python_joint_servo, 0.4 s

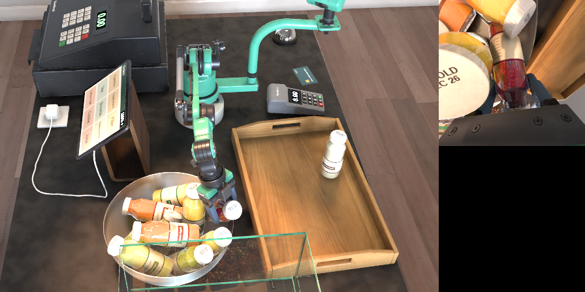R joints 3 56 87 14 85 -44, 482 20 156, 10 24 -97, -65 75 12, 49. Camera 1236 -85 1147, -69 8 -72, 10 100 2
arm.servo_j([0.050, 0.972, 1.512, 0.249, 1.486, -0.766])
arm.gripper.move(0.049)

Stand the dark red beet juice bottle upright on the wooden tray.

arm.servo_j([0.041, 0.795, 1.531, 0.296, 1.322, -0.779])
arm.gripper.move(0.039)
